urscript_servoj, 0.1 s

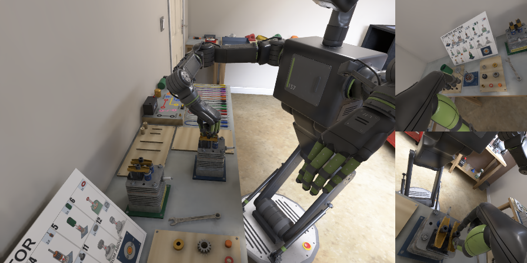R joints 87 26 -90 78 125 -88 -90, 442 -66 178, -1 0 -100, -78 63 1, 6, tips 15 31 124, 15 62 126, 6 43 74, -10 40 66, -21 39 60. L joints 54 71 -15 123 76 -102 37, 405 345 339, 0 0 -100, -100 0 0, 96, tips 15 12 123, 21 -106 124, 4 -106 125, -13 -107 122, -28 -104 102. Torso joints 445. Base. Camera 780 530 652, -36 -74 -56, -90 43 2
servoj([1.5259, 0.4514, -1.5660, 1.3543, 2.1870, -1.5431, -1.5763]) # right
rq_move(239) # right
set_thumb([0.015, 0.031, 0.124]) # right
set_index([0.015, 0.062, 0.126]) # right
set_middle([0.006, 0.043, 0.074]) # right
set_ring([-0.010, 0.040, 0.066]) # right
set_little([-0.021, 0.039, 0.060]) # right
servoj([0.9448, 1.2347, -0.2687, 2.1526, 1.3247, -1.7823, 0.6519]) # left
rq_move(0) # left
set_thumb([0.015, 0.012, 0.123]) # left
set_index([0.021, -0.106, 0.124]) # left
set_middle([0.004, -0.106, 0.125]) # left
set_ring([-0.013, -0.107, 0.122]) # left
set_little([-0.028, -0.104, 0.102]) # left
set_torso([0.445])
set_base([0.000, 0.000, 0.0000])

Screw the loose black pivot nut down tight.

servoj([1.5238, 0.4483, -1.5628, 1.3477, 2.1865, -1.5519, -1.5940]) # right
rq_move(253) # right
set_thumb([0.015, 0.036, 0.124]) # right
set_index([0.015, 0.058, 0.126]) # right
set_base([0.000, 0.000, 0.0001])
